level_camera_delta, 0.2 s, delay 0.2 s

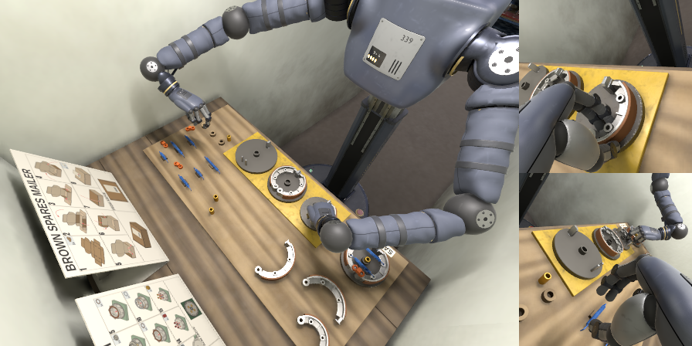R -189 656 645, 15 97 -19, 91 -21 -36, 31, tips 15 24 124, 24 70 125, 7 70 126, -10 41 66, -21 39 59. L 225 752 308, 6 100 3, -2 3 -100, 17, tips 15 -31 124, 23 -64 125, 6 -63 126, -10 -43 56, -22 -41 51. Base. Camera 800, 3 83 55, 100 -3 0

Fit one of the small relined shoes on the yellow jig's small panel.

R500500500t500499500i500499500m500501500r500500500l501500499 L500501500500500500509t500505500i500495500m500495500r500501500l500500500 B500500500
